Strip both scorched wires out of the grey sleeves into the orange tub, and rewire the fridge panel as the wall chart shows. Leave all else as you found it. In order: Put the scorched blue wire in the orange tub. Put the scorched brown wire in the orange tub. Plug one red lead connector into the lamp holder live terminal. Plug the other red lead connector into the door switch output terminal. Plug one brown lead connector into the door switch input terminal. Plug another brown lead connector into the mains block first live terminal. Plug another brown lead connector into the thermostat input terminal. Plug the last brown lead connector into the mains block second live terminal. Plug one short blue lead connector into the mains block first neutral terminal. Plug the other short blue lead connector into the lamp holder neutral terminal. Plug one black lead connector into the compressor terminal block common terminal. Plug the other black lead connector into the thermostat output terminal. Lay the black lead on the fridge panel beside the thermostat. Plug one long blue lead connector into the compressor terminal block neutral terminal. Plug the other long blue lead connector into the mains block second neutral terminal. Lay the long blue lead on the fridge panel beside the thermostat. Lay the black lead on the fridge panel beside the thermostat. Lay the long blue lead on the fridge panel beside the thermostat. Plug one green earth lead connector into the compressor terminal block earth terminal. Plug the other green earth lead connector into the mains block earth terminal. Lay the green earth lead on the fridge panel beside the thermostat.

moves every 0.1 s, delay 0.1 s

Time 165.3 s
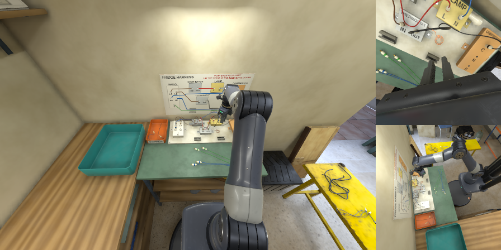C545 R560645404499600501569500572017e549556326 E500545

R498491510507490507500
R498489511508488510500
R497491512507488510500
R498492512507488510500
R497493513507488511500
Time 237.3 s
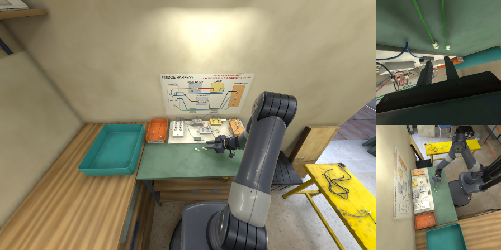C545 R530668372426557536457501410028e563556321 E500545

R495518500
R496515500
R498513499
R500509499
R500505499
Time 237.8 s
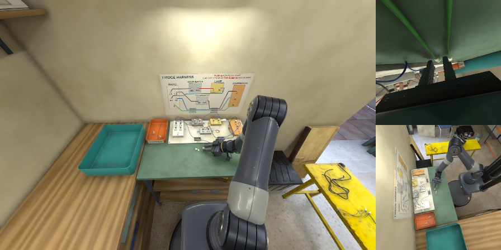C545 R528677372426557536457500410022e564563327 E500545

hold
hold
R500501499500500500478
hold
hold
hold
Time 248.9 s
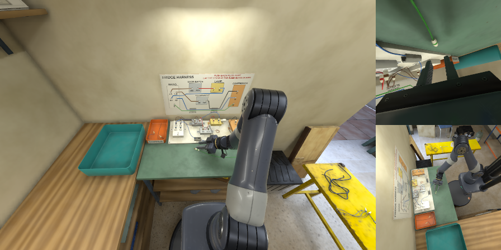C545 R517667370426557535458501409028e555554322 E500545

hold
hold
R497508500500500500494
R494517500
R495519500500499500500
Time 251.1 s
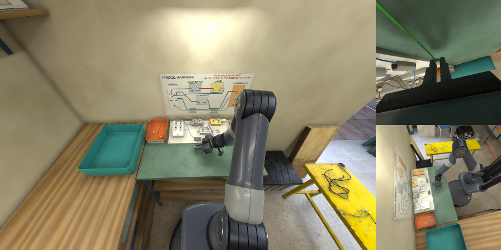C545 R511670369430569516478501402010e546553323 E500545

R482493497498479483500
R481495497500480483500
R480495497502479484500
R480494496503479484500
R481494496504479484500
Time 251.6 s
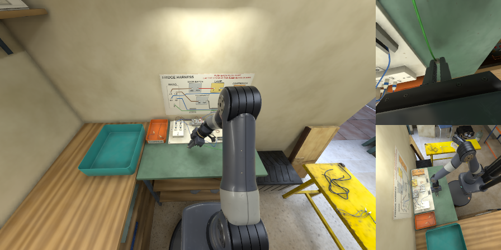C545 R500667368454588493518501402010e531549319 E500545

R481494498505479484500
R481495500506479485500
R481494503508479486500
R483494507509479486500
R486494511510480487500
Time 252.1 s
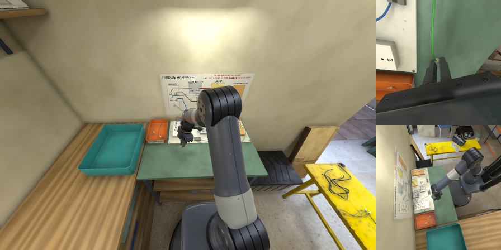C545 R489664368485599492555501417010e517548315 E500545

R488495514511479488500
R492496516512479489500
R495496518513479490500
R497496519514479491500
R499497519514480492500
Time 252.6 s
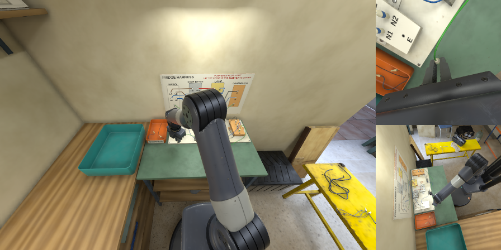C545 R484662377507599513584501446010e510549312 E500545

R500497519515479493500
R500497520516479494500
R500497520517479496500
R499497520516480497500
R499499522515482498500
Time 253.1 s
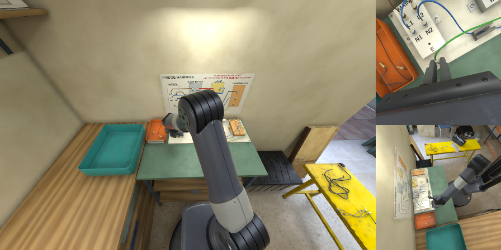C545 R483661389507589545599501483010e509548311 E500545

R499503524513484500500
R500508520507490500500
R500511515502497500500
R501507508
R501502502
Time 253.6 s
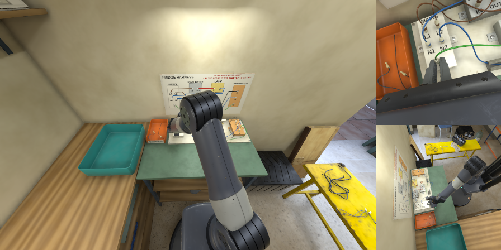C545 R483664400498582558600501502010e509553316 E500545

R501499499
hold
hold
hold
R502499499
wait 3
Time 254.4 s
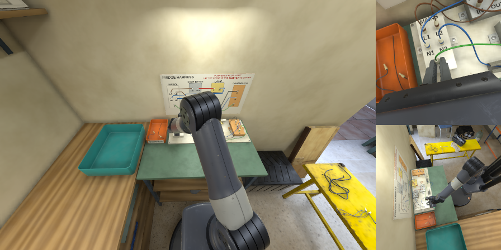C545 R483664400498582558600501502010e509553316 E500545

R501501500501500500500
R501504500
R500505499
R500504499
R501504499
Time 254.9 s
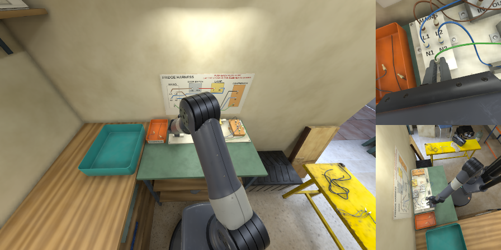C545 R483666400498581559600500502010e509554317 E500545

R501505499
hold
hold
R501503499
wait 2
R501506499
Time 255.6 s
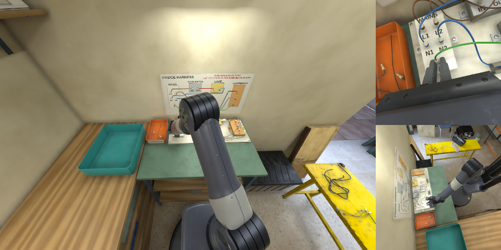C545 R483667400498581559600501502010e508555318 E500545

R501509499
R501511499
R501512499
R501509499
R501508499
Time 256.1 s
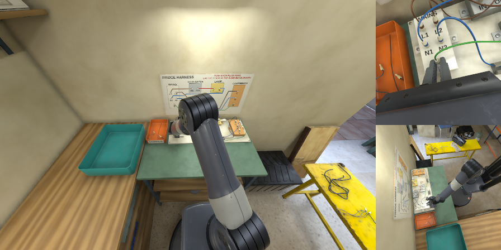C545 R483669401498580560600501502010e508556319 E500545

R501503499
R501498499
R501497499
hold
hold
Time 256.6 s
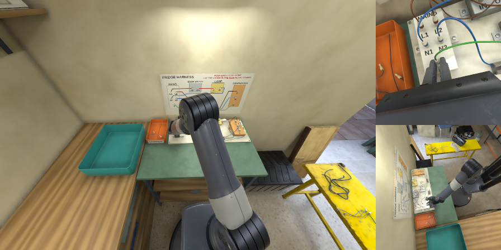C545 R483668400498581558600501502010e508555318 E500545

hold
R501499499500500500514
hold
hold
hold
R501496497500500500494
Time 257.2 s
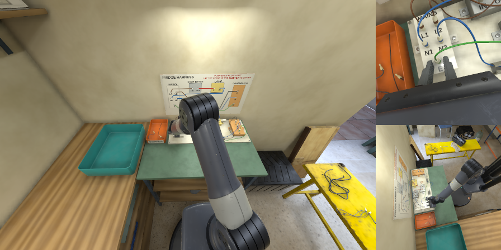C545 R483668400498581558600500502024e508555318 E500545

R501481490500498500500
R501466484499495500500
R504464482496490500500
R508472483494486499500
R515482484494484499500
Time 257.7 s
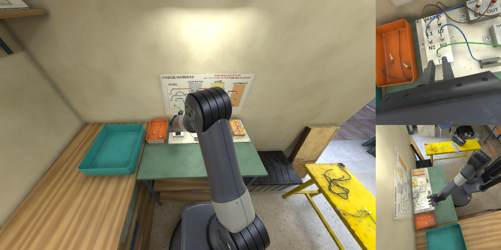C545 R484654393491584553599500516018e515544309 E500545

R522489485493484499500
R527493486493483498500
R528496487494483498500
R528497487495483497500
R528497487494483497500
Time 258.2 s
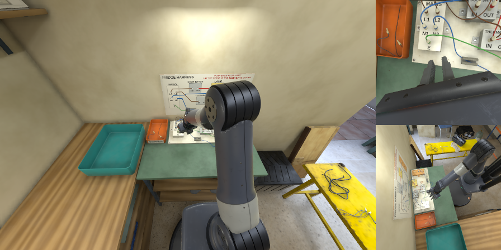C545 R498651385480590539589500546018e526539304 E500545

R528497488494483497500
R529497489495483496500
R530498490495482495500
R530499491495483495500
R531500493496483495500
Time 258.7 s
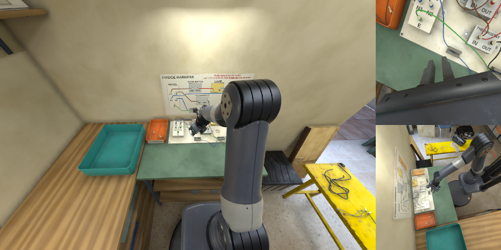C545 R514650380477595522569500572018e534538304 E500545

R531501495496483495500
R530502498496484494500
R530503499496484494500
R531503500497484494500
R531503501498484494500
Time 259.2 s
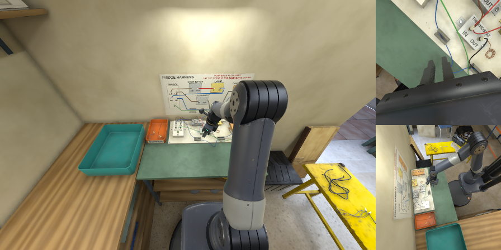C545 R531651379482598509543500590018e540540308 E500545

R531503501498483494500
R530504502498483493500
R530504504499484493500
R530505504499484493500
R530505506499484494500
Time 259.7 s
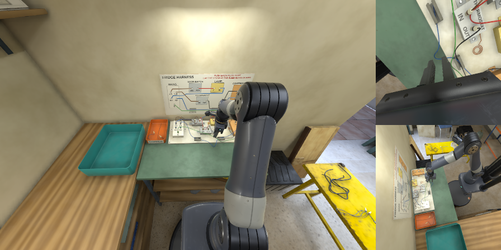C545 R547654380493600502512499599018e545544313 E500545

R528506506500485494500
R523508505500489495500
R517510504500493497500
R510507502
hold
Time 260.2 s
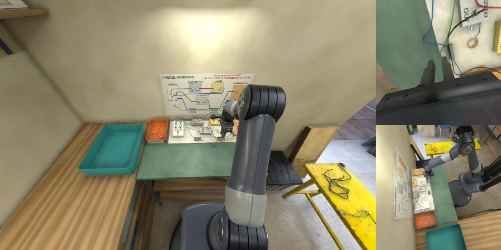C545 R558658383499600500494500600018e548548317 E500545

hold
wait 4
R499500500
hold
hold
hold
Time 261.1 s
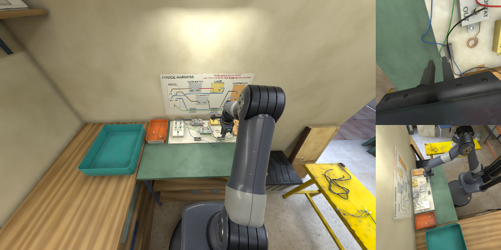C545 R558658383499600501494499600018e548548317 E500545

R503510499502500500496
R505522499503501500500
R506526500504501500500
R506525500504501500500
R505522500503501500500
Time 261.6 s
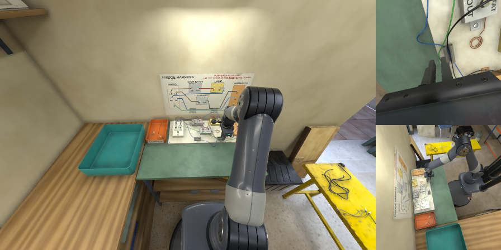C545 R560669384500600506496494600014e550551321 E500545

R504520500502501500500
R502515500502500500497
R501512499
R501510499
hold
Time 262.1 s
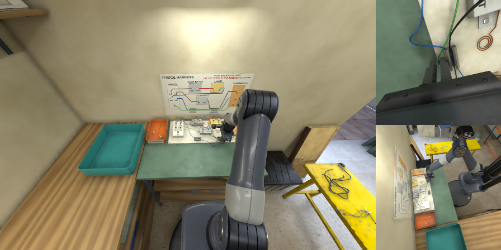C545 R561677384499600508496492600011e551555324 E500545

R500500499500500500497
hold
R500500499500500500497
hold
hold
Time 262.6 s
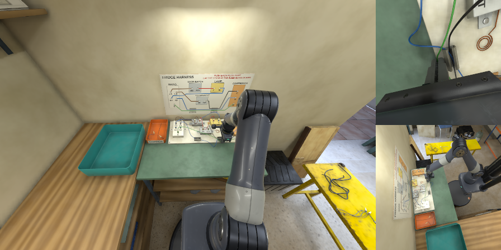C545 R561676384499600509496491600003e552555324 E500545

hold
R498487499498500502500
R494475501497500503506
R487474506497501504506
R481483509496501505500
R479491511497500505500
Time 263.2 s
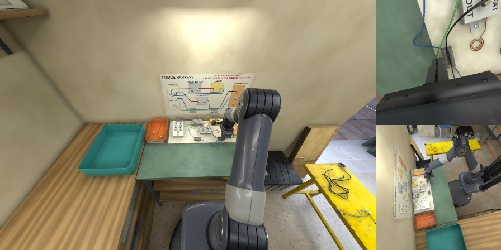C545 R557668386495600504497495600002e550553322 E500545

R481498510497500504500
R484501508
R488502506
R493501503500500501500
hold
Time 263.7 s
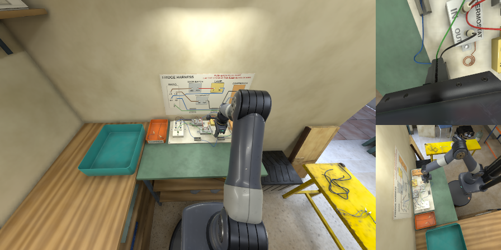C545 R548667391490599500498499600002e547556325 E500545

hold
hold
R502499498500504500500
R503500498500509500500
R503500497501510500500
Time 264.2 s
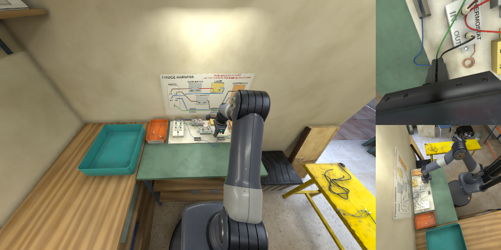C545 R549667391489599501502500600002e547556325 E500545

R502500497501509500500
R501500498
R501500499500502500500
hold
R500499499
